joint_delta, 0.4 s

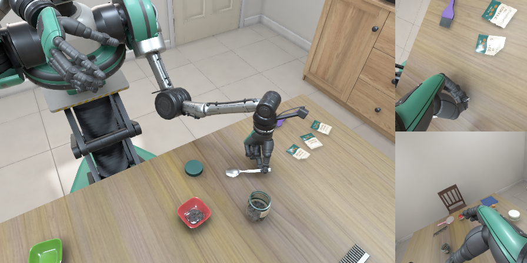R joints 109 33 -53 129 56 -99 136, 455 15 449, 44 73 -51, 85 -53 -2, 96, tips 15 -12 123, 21 106 124, 4 106 125, -13 107 122, -28 104 102. L joints 52 -3 30 83 -18 -115 123, 592 369 27, 59 -30 -75, 68 -31 66, 0, tips 16 -39 124, 24 -49 125, 7 -50 125, -10 -43 56, -22 -42 51. Torso joints 171. Camera 948 -73 737, -60 35 -72, 50 86 0

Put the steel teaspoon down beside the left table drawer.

R499500499500499501500500 L495506492499512501508501t500501500i500498500m500499500r500500499l501501501
